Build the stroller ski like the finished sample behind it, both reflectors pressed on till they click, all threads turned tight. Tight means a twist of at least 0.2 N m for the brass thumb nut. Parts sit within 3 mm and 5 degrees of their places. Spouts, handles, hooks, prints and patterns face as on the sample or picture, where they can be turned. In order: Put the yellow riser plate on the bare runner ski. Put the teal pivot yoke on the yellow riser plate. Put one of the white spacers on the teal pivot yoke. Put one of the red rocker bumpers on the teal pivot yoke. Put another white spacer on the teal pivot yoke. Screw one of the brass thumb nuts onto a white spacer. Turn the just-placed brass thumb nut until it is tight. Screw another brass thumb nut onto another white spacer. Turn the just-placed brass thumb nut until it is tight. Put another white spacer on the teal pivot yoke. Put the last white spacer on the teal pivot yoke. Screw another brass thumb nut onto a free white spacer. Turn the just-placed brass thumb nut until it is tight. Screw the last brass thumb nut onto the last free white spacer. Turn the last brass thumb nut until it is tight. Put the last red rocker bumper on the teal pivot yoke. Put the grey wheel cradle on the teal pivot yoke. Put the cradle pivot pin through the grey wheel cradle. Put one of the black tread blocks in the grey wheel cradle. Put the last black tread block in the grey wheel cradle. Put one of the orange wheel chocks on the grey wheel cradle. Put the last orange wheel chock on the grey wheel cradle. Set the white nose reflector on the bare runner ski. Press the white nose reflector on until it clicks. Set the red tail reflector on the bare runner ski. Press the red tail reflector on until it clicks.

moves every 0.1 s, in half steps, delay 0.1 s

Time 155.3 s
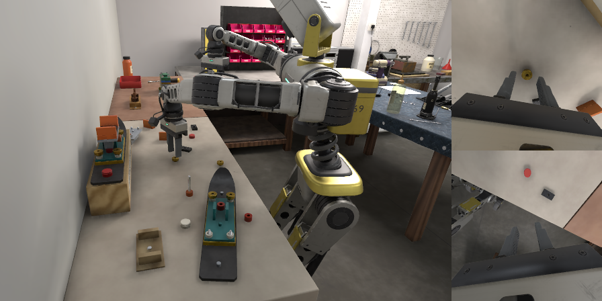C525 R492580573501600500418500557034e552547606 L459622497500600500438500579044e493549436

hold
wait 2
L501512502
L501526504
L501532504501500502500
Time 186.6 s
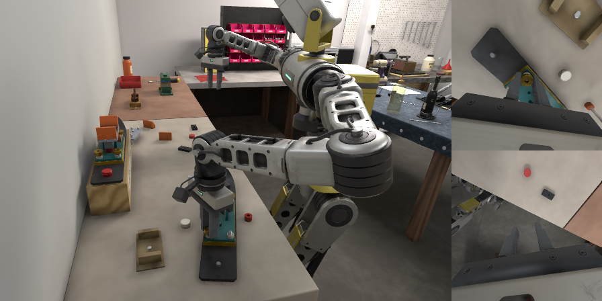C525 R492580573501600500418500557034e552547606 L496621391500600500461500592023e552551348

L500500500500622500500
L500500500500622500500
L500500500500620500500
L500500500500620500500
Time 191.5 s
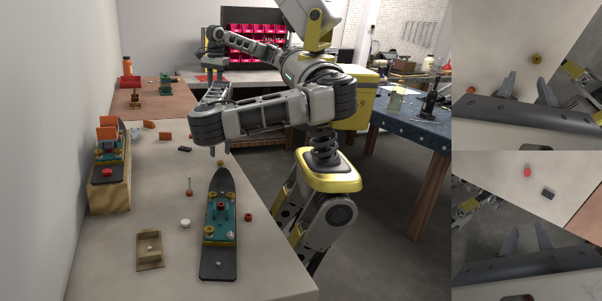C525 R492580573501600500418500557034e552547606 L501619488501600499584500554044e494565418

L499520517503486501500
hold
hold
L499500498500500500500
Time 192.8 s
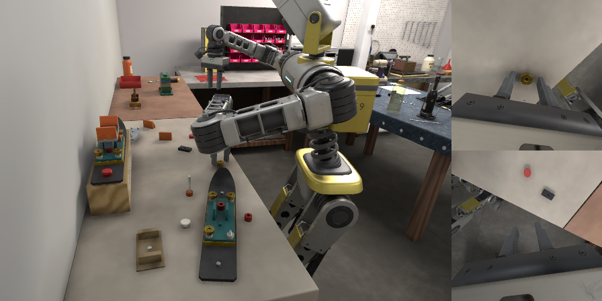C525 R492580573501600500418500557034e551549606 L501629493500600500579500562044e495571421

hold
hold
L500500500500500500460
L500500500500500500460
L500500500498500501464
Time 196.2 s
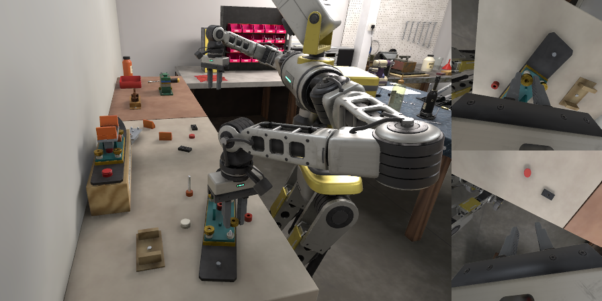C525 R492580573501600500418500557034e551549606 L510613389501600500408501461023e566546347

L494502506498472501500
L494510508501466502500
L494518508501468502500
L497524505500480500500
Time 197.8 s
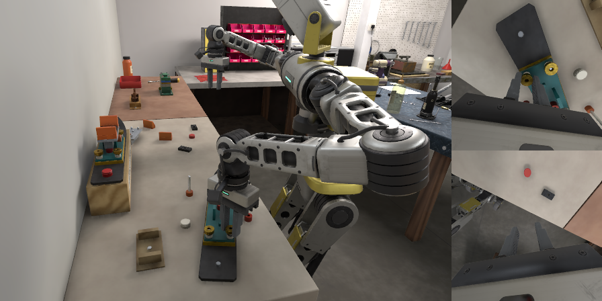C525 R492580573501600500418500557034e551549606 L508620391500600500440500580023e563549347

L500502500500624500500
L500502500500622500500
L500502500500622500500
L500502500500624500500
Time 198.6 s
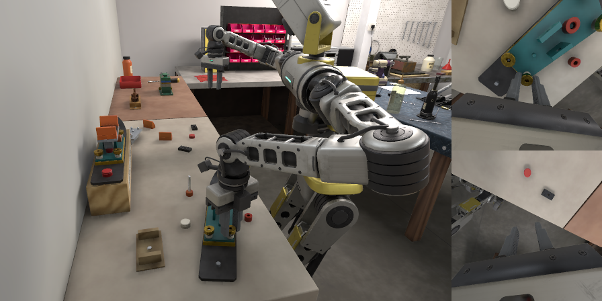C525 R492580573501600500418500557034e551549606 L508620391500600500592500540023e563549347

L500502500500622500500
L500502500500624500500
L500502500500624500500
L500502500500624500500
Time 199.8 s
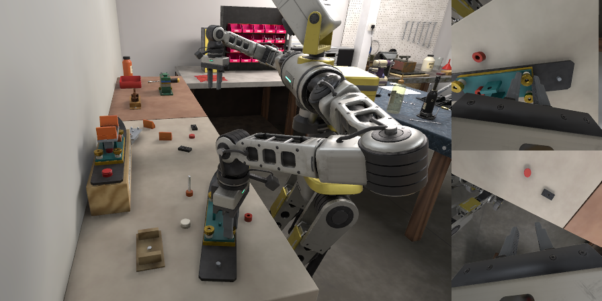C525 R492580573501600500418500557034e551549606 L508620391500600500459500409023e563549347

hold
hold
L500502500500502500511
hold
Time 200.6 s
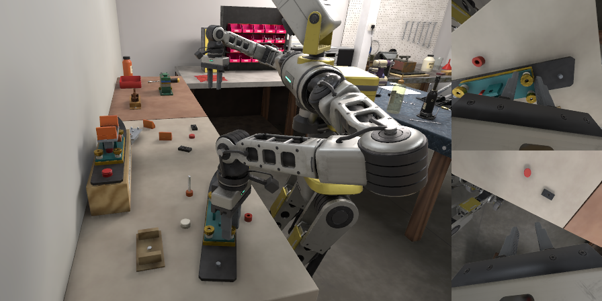C525 R492580573501600500418500557034e551549606 L508621391500600500457500410034e563549347

L500500500500404500500
L500498500500382500500
L500498500500378500500
L500500500500378500500
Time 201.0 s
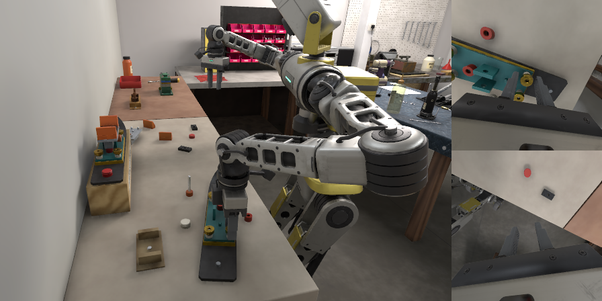C525 R492580573501600500418500557034e551549606 L508620391500600500534500406034e563549347

L500500500500380500500
L500500500500380500500
L500500500500378500500
L500500500500378500500
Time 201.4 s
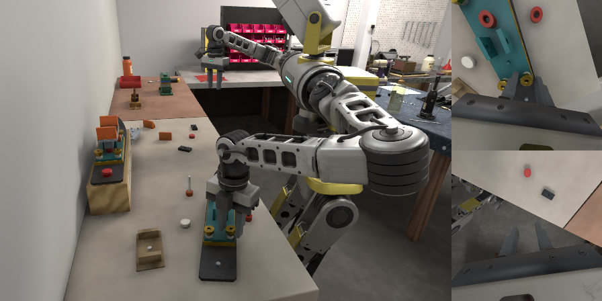C525 R492580573501600500418500557034e551549606 L508621391500600501595500468034e563548347

L500500500500378500500
L500500500500378500500
L500500500499378498500
L500500500499378498500
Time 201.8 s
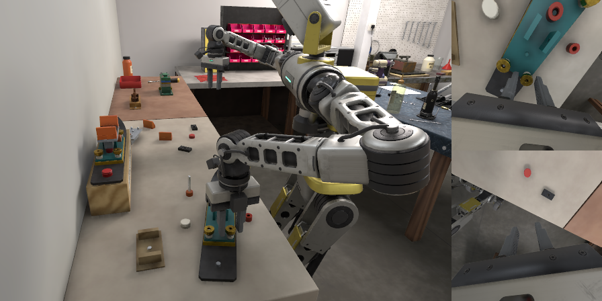C525 R492580573501600500418500557034e551549606 L508620391500600500584500554034e563548347

L500500500500378500500
L500500500500378500500
L500500500500380500500
L500500500500380500500
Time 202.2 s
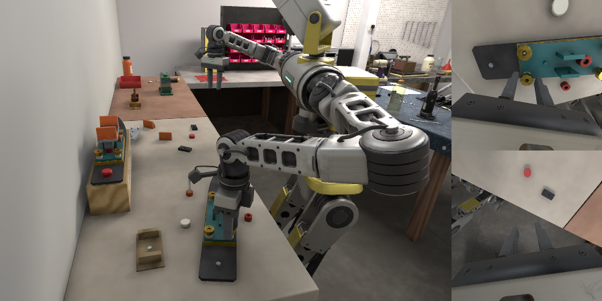C525 R492580573501600500418500557034e551549606 L508620391500600500510500600034e563548347

L500500500500378500500
L500500500500378500500
L500502500500382500500
L500502500500404500500
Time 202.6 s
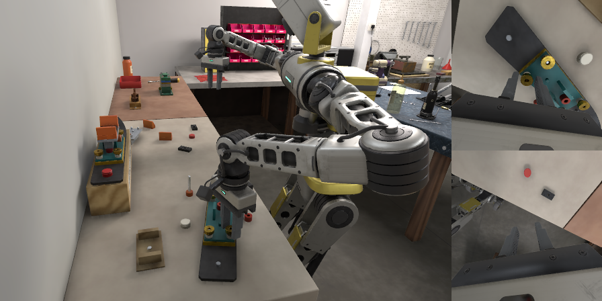C525 R492580573501600500418500557034e551549606 L508621391500600500429500570034e563549347

L498500501500432500466
L498498501500464500500
L500500500
hold
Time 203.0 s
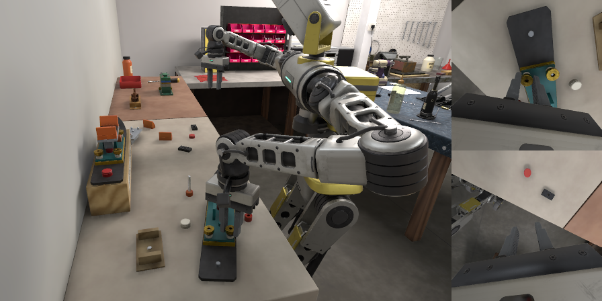C525 R492580573501600500418500557034e551549606 L508621391500600500410500544023e563549347

L500500500500508500500
L500500500500550500500
L500500500500596500500
L500500500500618500500
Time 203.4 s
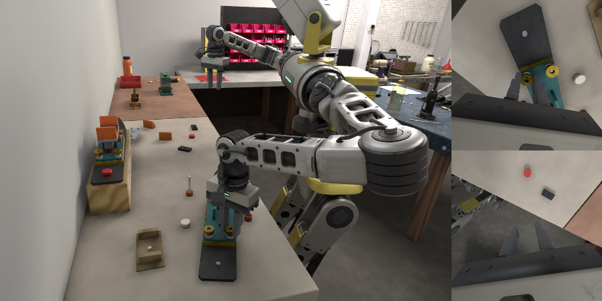C525 R492580573501600500418500557034e551549606 L508621391500600500432500573023e563549347

L500500500500620500500
L500500500500620500500
L500500500500622500500
L500500500500622500500
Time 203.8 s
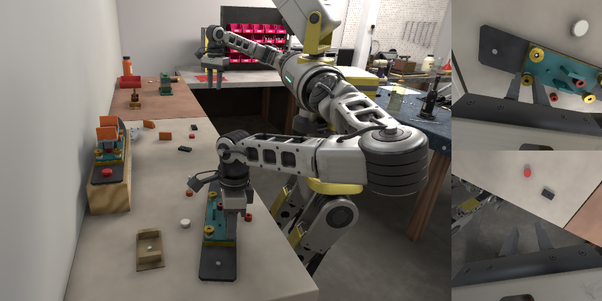C525 R492580573501600500418500557034e551549606 L508621391500600500514500599023e563549347

L500500500500622500500
L500500500500622500500
L500500500500622500500
L500500500500622500500
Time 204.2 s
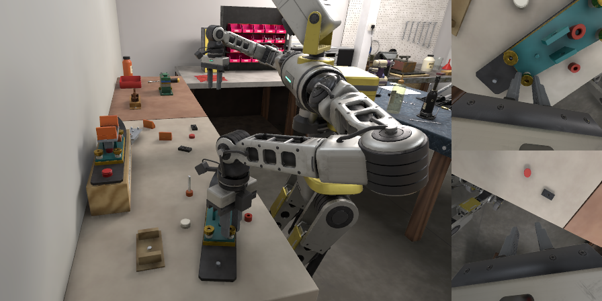C525 R492580573501600500418500557034e551549606 L508621391500600500586500550023e563549347

L500500500500622500500
L500500500500622500500
L500500500500622500500
L500500500500622500500
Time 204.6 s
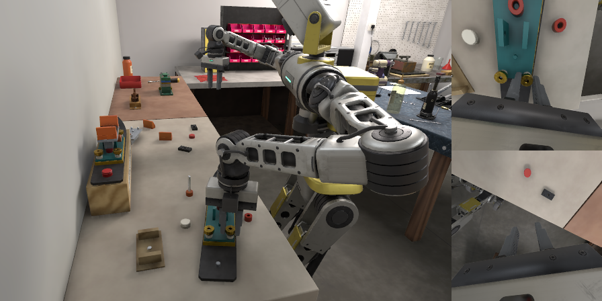C525 R492580573501600500418500557034e551549606 L508621391500600500593500464023e563549347

L500500500500622500500
L500500500500622500500
L500500500500622500500
L500500500500622500500
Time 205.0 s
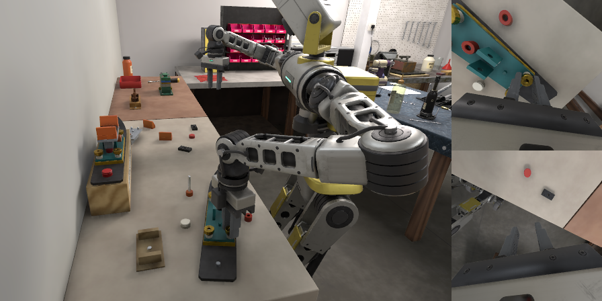C525 R492580573501600500418500557034e551549606 L508621391500600500529500404023e563549347

L500500500500616500500
L500500500500594500500
L500500500500568500500
L500500500500538500500
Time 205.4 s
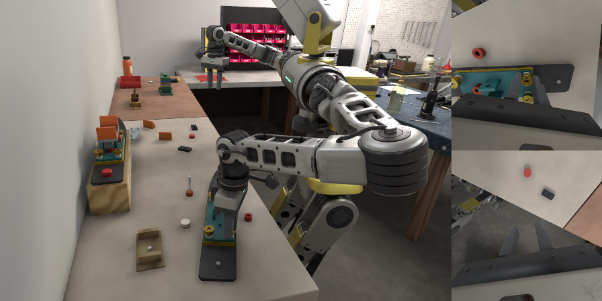C525 R492580573501600500418500557034e551549606 L508621391500600500461500408023e563549347

hold
hold
hold
L500500500500500500511
hold
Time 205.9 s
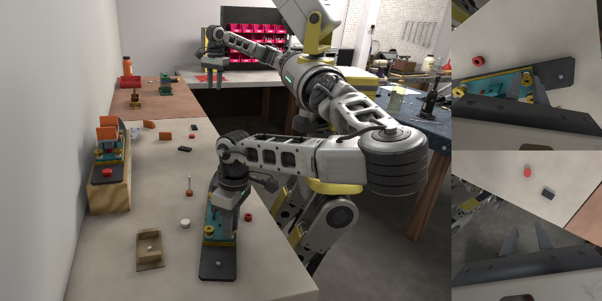C525 R492580573501600500418500557034e551549606 L508621391500600500456500410023e563549347

hold
hold
L500500500500472500500
L500500500500426500500
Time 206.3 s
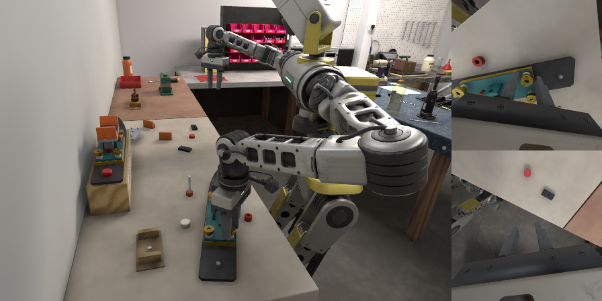C525 R492580573501600500418500557034e551549606 L508621391500600500457500410034e563549347

L500500500500392500500
L500500500500380500500
L500500500500378500500
L500500500500378500500
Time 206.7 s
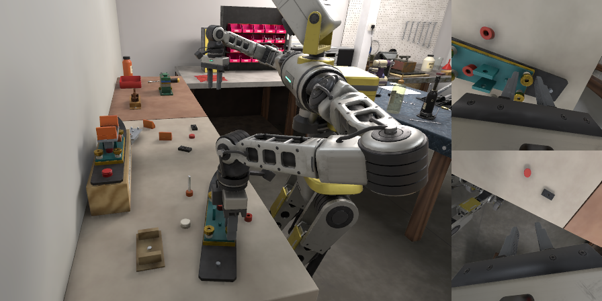C525 R492580573501600500418500557034e551549606 L508621391500600500534500406034e563549347

L500500500500378500500
L500500500500378500500
L500500500499378498500
L500500500499378498500
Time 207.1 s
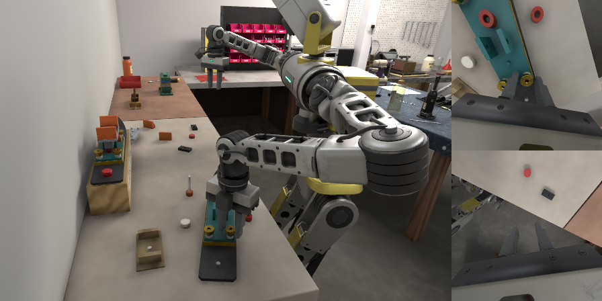C525 R492580573501600500418500557034e551549606 L508621391500600500595500468034e563549347

L500500500500378500500
L500500500500378500500
L500500500500380500500
L500500500500380500500
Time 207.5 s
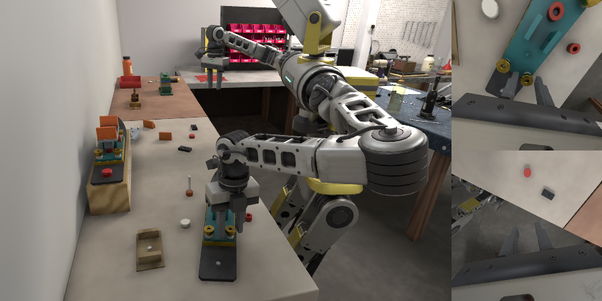C525 R492580573501600500418500557034e551549606 L508621391500600500584500554034e563549347

L500500500500378500500
L500500500500378500500
L500500500500378500500
L500500500500378500500
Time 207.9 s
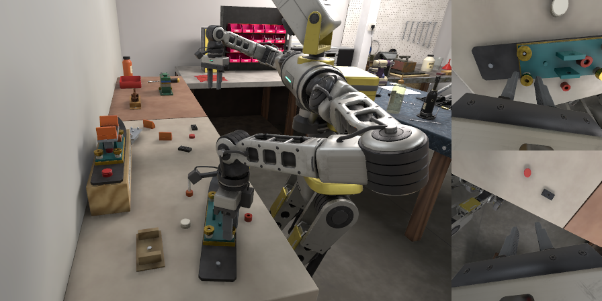C525 R492580573501600500418500557034e551549606 L508621391500600500510500600034e563548347

L500500500500378500500
L500500500500378500500
L500500500500392500500
L500500500500418500500
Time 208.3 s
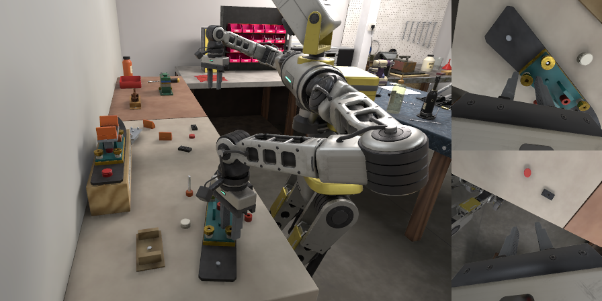C525 R492580573501600500418500557034e551549606 L508621391500600500429500570034e563549347

L500500500500448500466
hold
hold
L500500500500500500500
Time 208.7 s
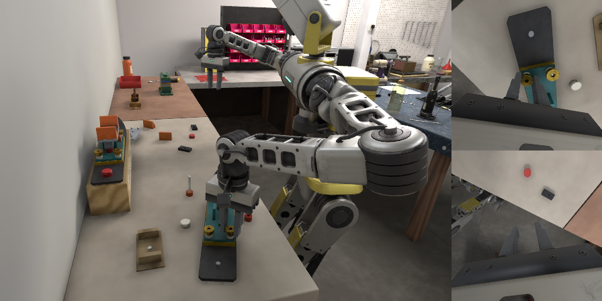C525 R492580573501600500418500557034e551549606 L508621391500600500410500544023e563549347

L500500500500526500500
L500500500500574500500
L500500500500610500500
L500500500500620500500
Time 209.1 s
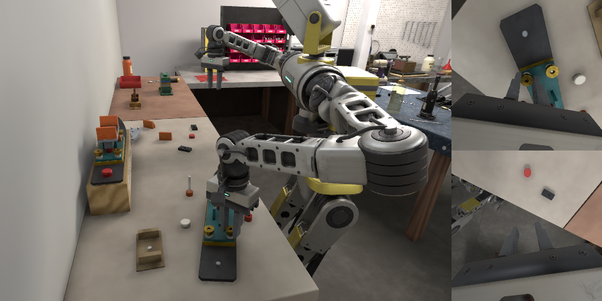C525 R492580573501600500418500557034e551549606 L508621391500600500431500573023e563549347

L500502500500622500500
L500502500500622500500
L500502500500622500500
L500502500500622500500
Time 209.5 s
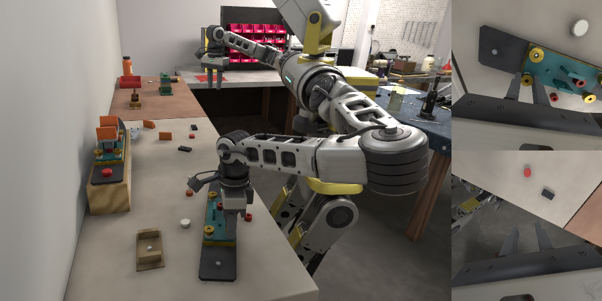C525 R492580573501600500418500557034e551549606 L508621391500600500514500599023e563548347

L500502500500622500500
L500502500500622500500
L500502500500622500500
L500502500500620500500
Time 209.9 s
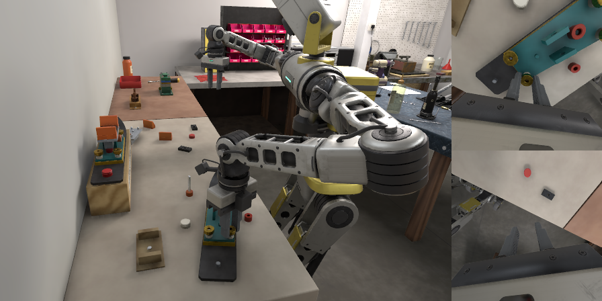C525 R492580573501600500418500557034e551549606 L508621391500600500586500550023e563548347

L500502500500620500500
L500502500500622500500
L500502500500622500500
L500502500500622500500
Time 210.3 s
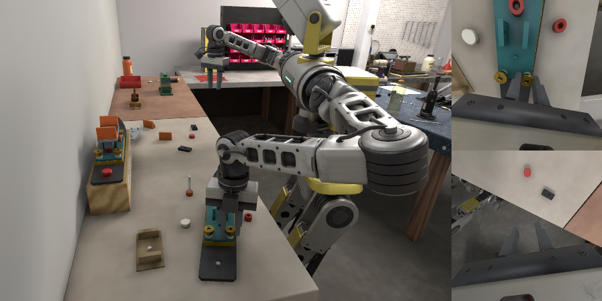C525 R492580573501600500418500557034e551549606 L508621391500600500593500464023e563548347

L500502500500622500500
L500502500500622500500
L500502500500622500500
L500502500500622500500
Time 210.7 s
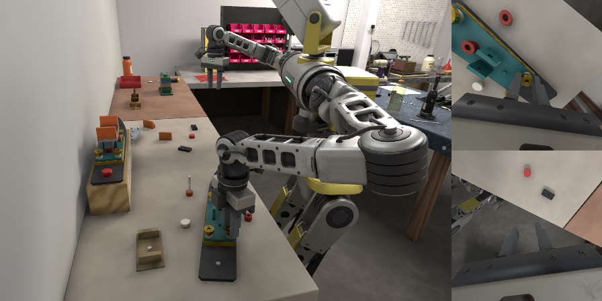C525 R492580573501600500418500557034e551549606 L508621391500600500530500405023e563549347

L500502500500608500500
L500502500500584500500
L500502500500552500500
L500502500500522500500
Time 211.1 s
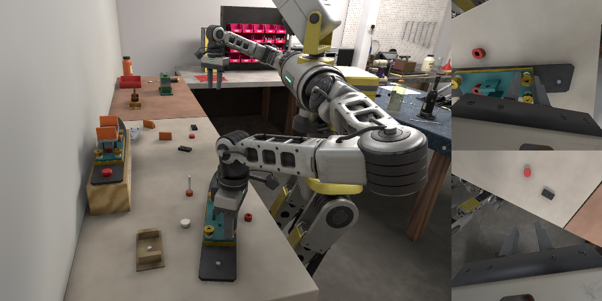C525 R492580573501600500418500557034e551549606 L508621391500600500460500408023e563549347

L500502500500506500500
hold
hold
L500502500500498500511
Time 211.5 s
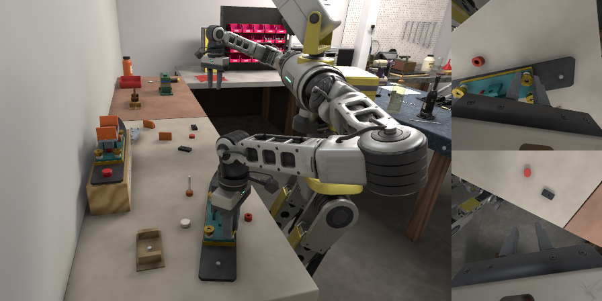C525 R492580573501600500418500557034e551549606 L508621391500600500455500411023e563549347

hold
hold
hold
L500500500500474500500
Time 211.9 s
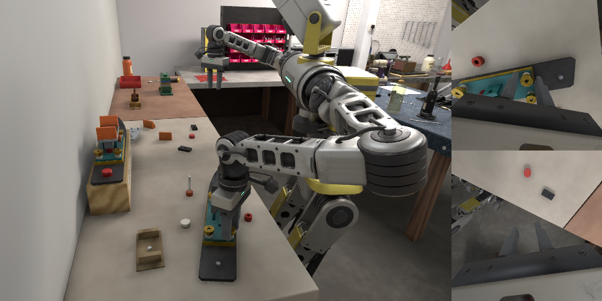C525 R492580573501600500418500557034e551549606 L508621391500600500456500410034e562549347

L500500500500426500500
L500500500500390500500
L500498500500380500500
L500498500500378500500
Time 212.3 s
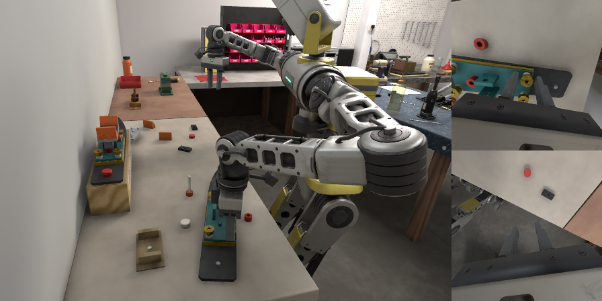C525 R492580573501600500418500557034e551549606 L508621391500600500512500401034e563549347

L500500500500378500500
L500500500500378500500
L500500500500380500500
L500500500500380500500
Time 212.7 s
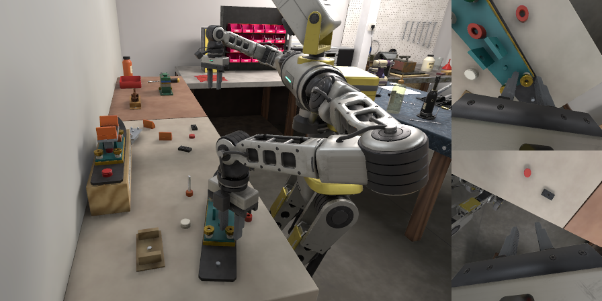C525 R492580573501600500418500557034e551549606 L508621391500600501585500448034e563548347

L500500500499378498500
L500500500499378498500
L500500500500378500500
L500500500500378500500
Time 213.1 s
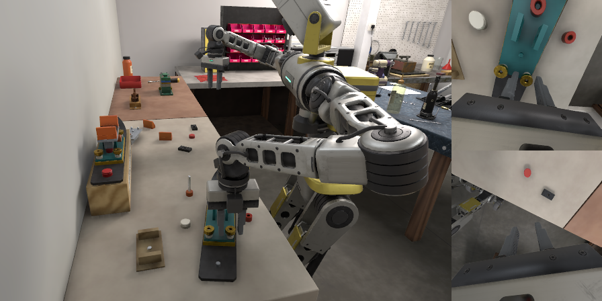C525 R492580573501600500418500557034e551549606 L508621391500600500594500534034e563548347

L500500500500378500500
L500500500500378500500
L500500500500378500500
L500500500500378500500
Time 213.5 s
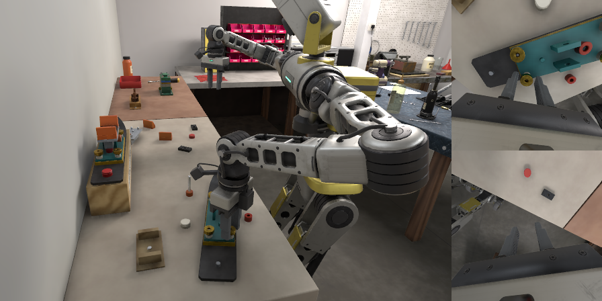C525 R492580573501600500418500557034e551549606 L508621391500600500532500595034e563548347

L500500500500380500500
L500500500500380500500
L500500500500378500500
L500500500500392500500
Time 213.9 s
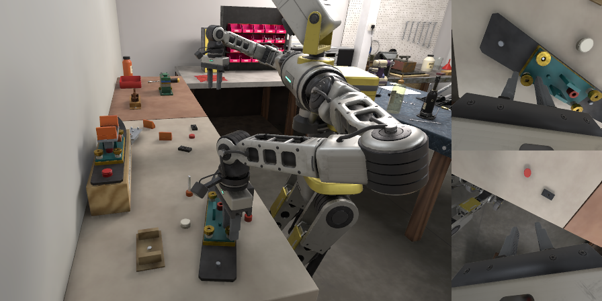C525 R492580573501600500418500557034e551549606 L508621391500600500446500584034e563548347

L500500500500418500500
L500500500500448500466
L500500500500476500500
hold
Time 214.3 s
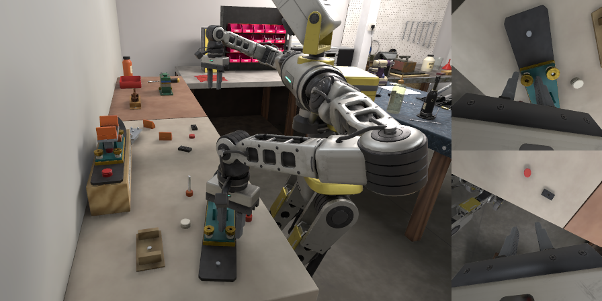C525 R492580573501600500418500557034e551549606 L508621391500600499411500545023e563549347

hold
L500500500502528499500
L500500500502576499500
L500502500500608500500
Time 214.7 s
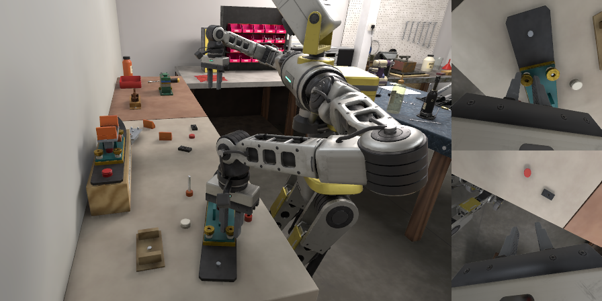C525 R492580573501600500418500557034e551549606 L508621391500600500418500557023e563548347

L500502500501620502500
L500502500500622500500
L500502500500622500500
L500502500500622500500
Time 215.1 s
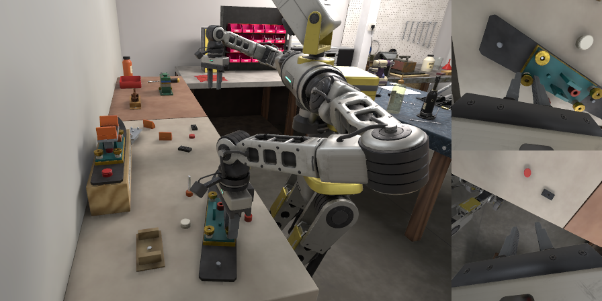C525 R492580573501600500418500557034e551549606 L508621391500600500492500600023e563548347

L500502500500622500500
L500502500500622500500
L500502500500622500500
L500502500500622500500
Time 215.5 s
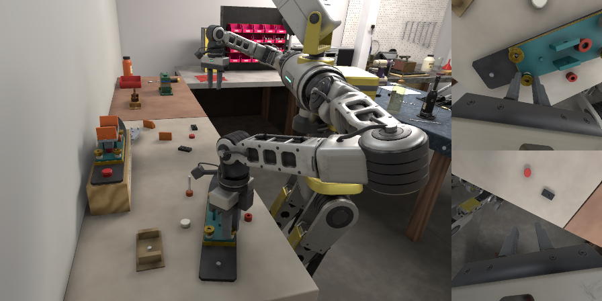C525 R492580573501600500418500557034e551549606 L508621391500600500573500568023e563548347

L500502500500622500500
L500502500500622500500
L500502500500620500500
L500502500500620500500
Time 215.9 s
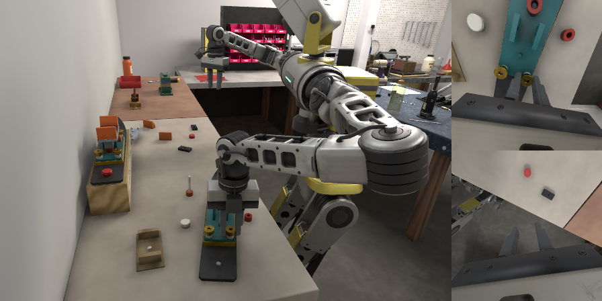C525 R492580573501600500418500557034e551549606 L508621391500600500599500485023e563548347

L500502500500622500500
L500502500500622500500
L500502500500622500500
L500502500500622500500
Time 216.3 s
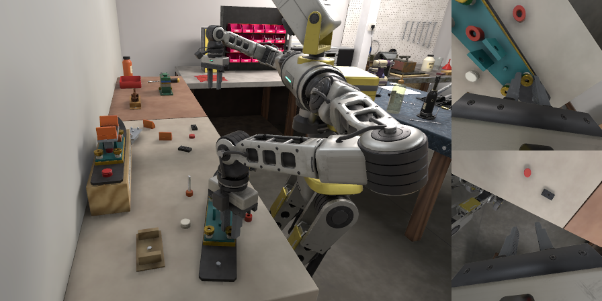C525 R492580573501600500418500557034e551549606 L508621391500600500551500414023e563549347

L500502500500622500500
L500502500500608500500
L500502500500584500500
L500502500500552500500
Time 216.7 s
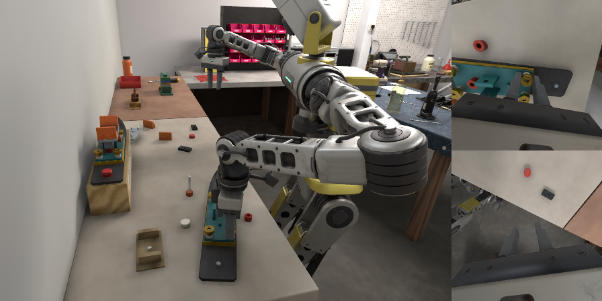C525 R492580573501600500418500557034e551549606 L508621391500600500471500404023e562549347

L500502500500522500500
L500502500500506500500
hold
hold
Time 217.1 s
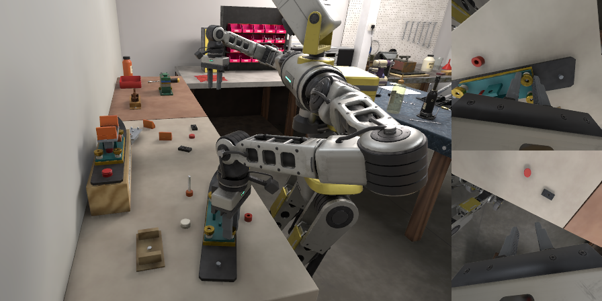C525 R492580573501600500418500557034e551549606 L508621391500600500455500411023e562549347

L500502500500500500511
hold
hold
L500500500500498500500
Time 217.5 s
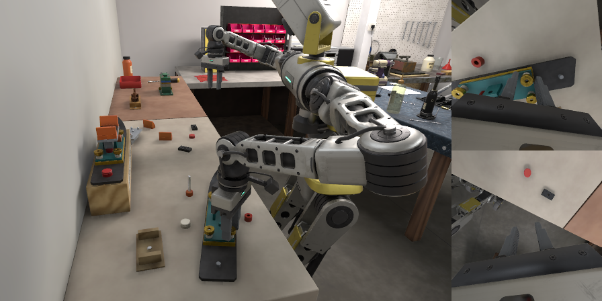C525 R492580573501600500418500557034e551549606 L508621391500600500455500411034e562549347

L500500500500472500500
L500500500500424500500
L500500500500390500500
L500500500500380500500
